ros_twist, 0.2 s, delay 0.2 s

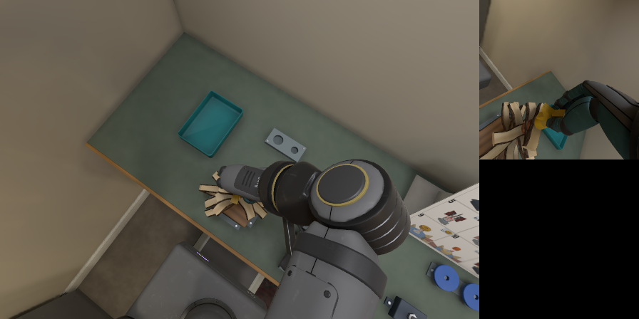R 364 135 351, 0 0 -100, -16 99 0, 9, tips 13 28 105, 18 50 105, 4 51 106. Base. Camera 333 113 729, 19 13 -97, 57 -82 0

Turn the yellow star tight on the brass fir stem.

twist: {linear: {x: 0.003, y: 0.001, z: -0.003}, angular: {x: 0.00, y: 0.02, z: -2.14}}
gripper: {position: 0.000}
thumb: {thumb_x: 0.002, thumb_y: 0.008, thumb_z: -0.003}
index: {index_x: -0.001, index_y: -0.005, index_z: 0.001}
middle: {middle_x: -0.001, middle_y: -0.006, middle_z: -0.001}
cmd_vel: {linear: {x: 0.000, y: 0.000}, angular: {z: 0.00}}
